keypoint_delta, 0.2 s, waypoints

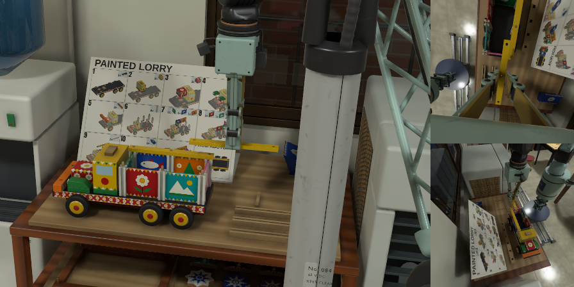R 65 547 1303, 1 100 1, 15 -1 99, 17. Camera 756, 2 40 92, 100 -4 0

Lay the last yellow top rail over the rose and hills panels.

R449504485497500506495500491
